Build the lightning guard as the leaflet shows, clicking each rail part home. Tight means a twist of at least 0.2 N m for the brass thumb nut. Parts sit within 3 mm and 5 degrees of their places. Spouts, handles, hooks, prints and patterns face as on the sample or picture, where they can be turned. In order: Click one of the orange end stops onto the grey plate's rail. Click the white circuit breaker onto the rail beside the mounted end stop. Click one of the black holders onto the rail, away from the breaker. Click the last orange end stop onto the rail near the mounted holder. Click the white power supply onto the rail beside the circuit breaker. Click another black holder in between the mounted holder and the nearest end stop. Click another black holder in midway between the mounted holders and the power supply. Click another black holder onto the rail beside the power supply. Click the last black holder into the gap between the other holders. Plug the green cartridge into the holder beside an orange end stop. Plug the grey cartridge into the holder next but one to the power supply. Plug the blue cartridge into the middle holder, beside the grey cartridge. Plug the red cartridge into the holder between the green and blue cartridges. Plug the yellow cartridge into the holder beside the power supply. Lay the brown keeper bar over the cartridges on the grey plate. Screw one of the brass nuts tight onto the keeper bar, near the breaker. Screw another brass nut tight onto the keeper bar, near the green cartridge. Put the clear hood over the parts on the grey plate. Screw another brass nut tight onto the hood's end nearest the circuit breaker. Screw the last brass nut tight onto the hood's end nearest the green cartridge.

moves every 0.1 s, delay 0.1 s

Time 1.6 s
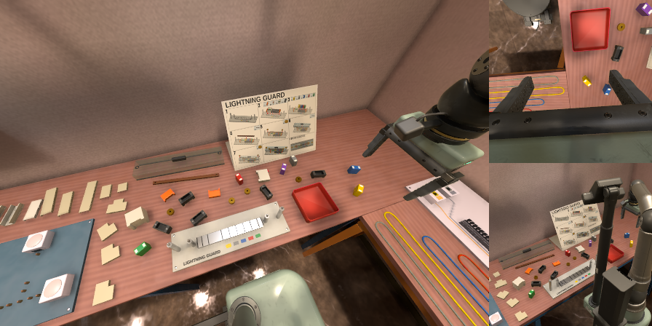C553 R579580303500600500469500595110e543519220 E572553

hold
B500500502
B499500507
B498500513
B498500520
B497500527
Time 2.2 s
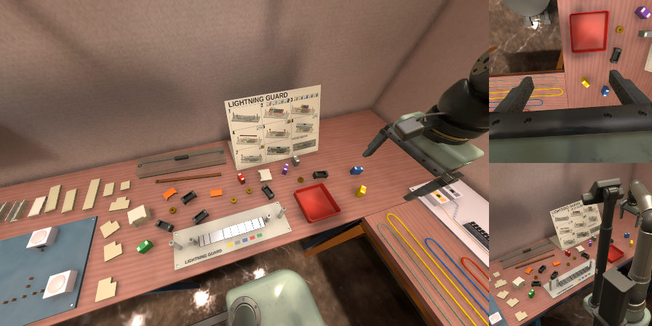C553 R579580303500600500469500595110e543519220 E572553

B496500534
B495500540
B495501546
B494501551
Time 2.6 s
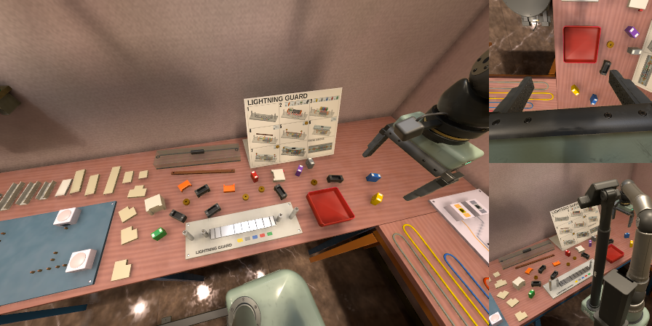C553 R579580303500600500469500595110e543519220 E572553

B493501557
B492502562
B491502566
B490503569
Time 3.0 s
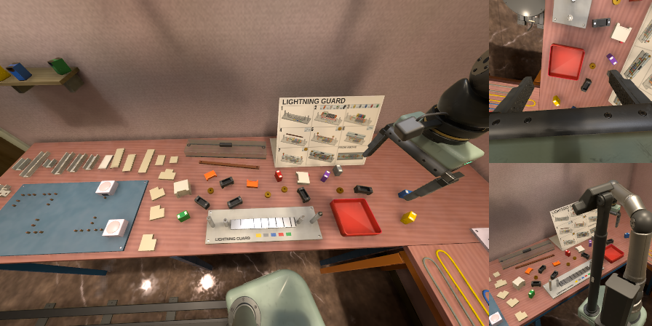C553 R579580303500600500469500595110e543519220 E572553

B490504573
B490504577
B489505579
B489506581
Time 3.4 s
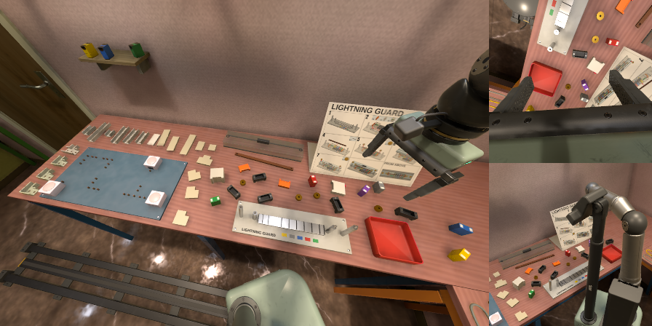C553 R579580303500600500469500595110e543519221 E572553

B490507582
B490508583
B490508583
B491509583
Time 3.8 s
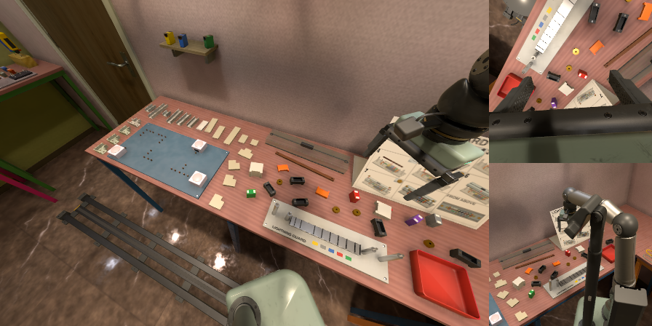C553 R579580303500600500469500595110e543519220 E572553

B492509582
B492509581
B493510579
B495510576
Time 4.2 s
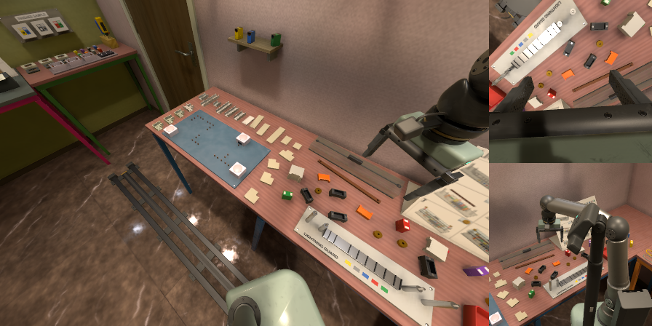C553 R579580303500600500469500595110e543519221 E572553

B495509573
B495508570
B497508566
B498508562
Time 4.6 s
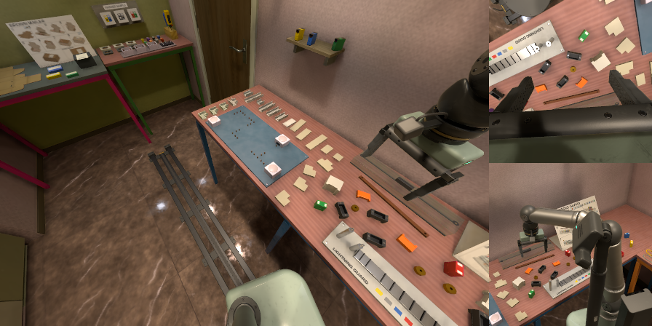C553 R579580303500600500469500595110e543519221 E572553

B498507557
B499506551
B499506546
B499505540
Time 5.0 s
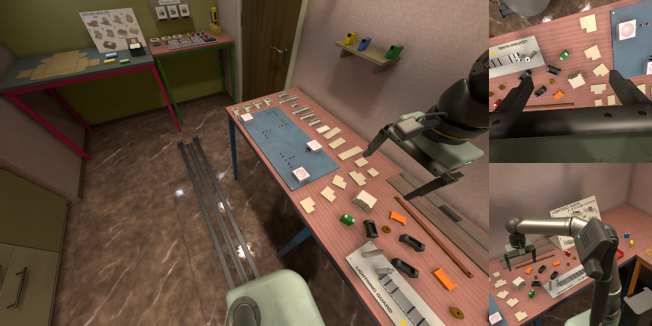C553 R579580303500600500469500595110e543519221 E572553

B500504534
B500503527
B500502521
B500501514
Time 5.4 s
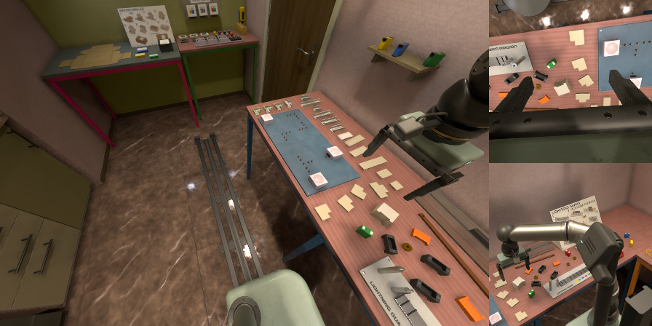C553 R579580303500600500469500595110e543519220 E572553

B500501507
hold
hold
hold
